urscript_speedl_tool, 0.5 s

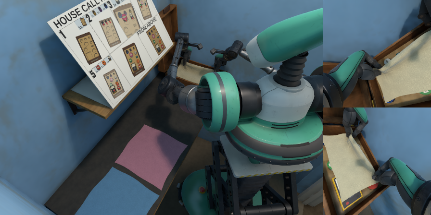R 296 814 976, -11 99 -12, -11 11 99, 0, tips 12 47 124, 22 45 124, 6 59 125, -10 43 56, -22 41 51. L 121 820 1065, -14 98 -13, -44 -18 -88, 0, tips 14 -40 125, 26 -48 125, 7 -52 126, -10 -43 56, -22 -42 51. Base. Camera 912, -2 76 65, 100 3 0

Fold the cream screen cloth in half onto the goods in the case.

speedl(in_tool([0.003, -0.003, 0.012, 0.00, 0.00, 0.00]), a=5) # right
rq_move(196) # right
set_thumb([-0.006, -0.099, 0.027]) # right
set_index([0.010, 0.063, 0.014]) # right
set_middle([0.003, 0.045, 0.014]) # right
set_ring([0.000, -0.001, 0.013]) # right
set_little([0.000, -0.002, 0.009]) # right
speedl(in_tool([0.000, 0.003, 0.007, 0.00, 0.00, 0.00]), a=5) # left
rq_move(192) # left
set_thumb([-0.007, 0.092, 0.027]) # left
set_index([0.013, -0.064, 0.013]) # left
set_middle([0.004, -0.060, 0.015]) # left
set_ring([0.000, 0.005, 0.018]) # left
set_little([0.000, 0.004, 0.015]) # left
set_base([0.000, 0.000, 0.000])
